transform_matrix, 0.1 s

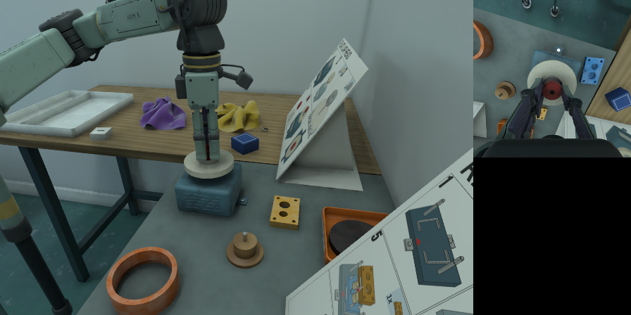R 554 232 929, 0 0 -100, -24 97 0, 32. Base. Camera 709 -242 1185, -18 85 -50, 98 20 -1
matrix: -0.971 -0.239 0.003 0.554 -0.239 0.971 -0.001 0.232 -0.002 -0.002 -1.000 0.929; gripper: 0.032
base: 0.000 0.000 0.000

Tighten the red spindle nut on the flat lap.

matrix: -0.999 -0.045 0.002 0.554 -0.045 0.999 -0.002 0.232 -0.002 -0.002 -1.000 0.929; gripper: 0.047
